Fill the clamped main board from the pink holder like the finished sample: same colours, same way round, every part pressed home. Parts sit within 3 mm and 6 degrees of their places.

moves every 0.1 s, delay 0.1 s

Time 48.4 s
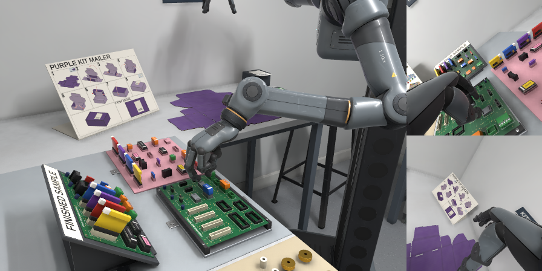C524 R512525615501600500404501528096t517487622i529606623m506607625r482607621e598511661 L493601433491600499587509548017t516470623i525437624m506437625r487460565e610567444

L471496558e463516514
L471500558r500500501e461516518
L472503557e462515521
L474507555500500501500e465512523
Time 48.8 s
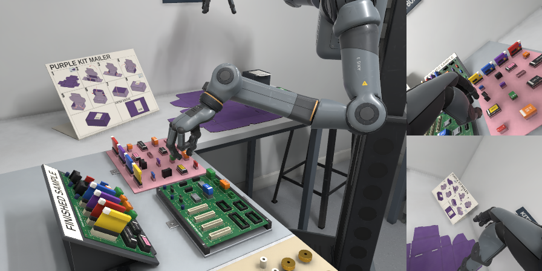C524 R512525615501600500404501528096t517487622i529606623m506607625r482607621e598511661 L480600458491600497587509549018t516470623i525436624m506436624r487460566e594574449

L480510544
L487511528500500500500
L494510514
L499508504
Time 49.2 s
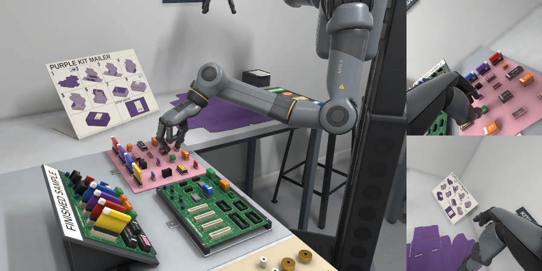C524 R512526615501600500404501528096t517487622i529606623m506607625r482607621e598511661 L472605473491600497587509549018t516470623i525436624m506436624r487460567e582578457

L501505500
L501503499
hold
L500501500
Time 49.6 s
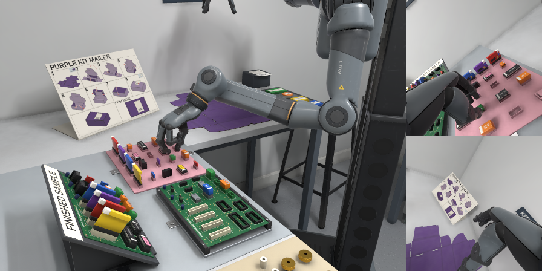C524 R512525615501600500404501528096t517487622i529606623m506607625r482607621e598511661 L472607474491600497587509549018t516470623i525436624m506436624r487460567e582578458

hold
hold
hold
L500506499
L500512500
